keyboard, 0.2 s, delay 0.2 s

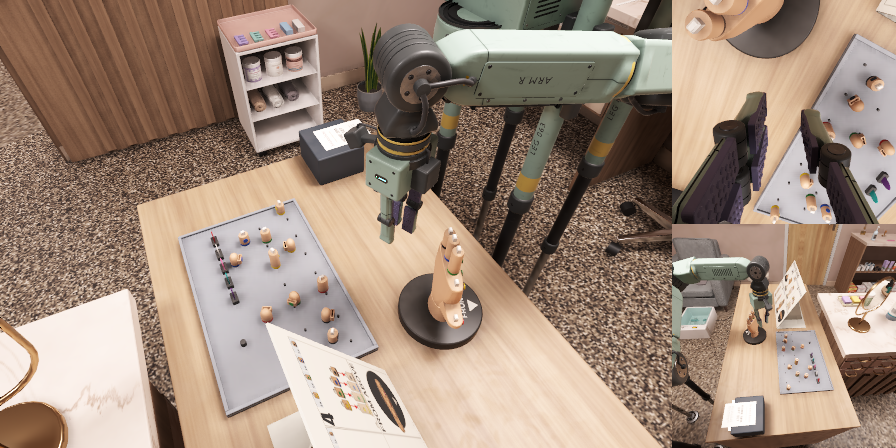R 70 473 428, 0 100 1, -65 1 -76, 25. Base. Camera 658, -3 74 67, 100 3 0

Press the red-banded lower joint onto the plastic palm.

> a29 f23 w3 q19
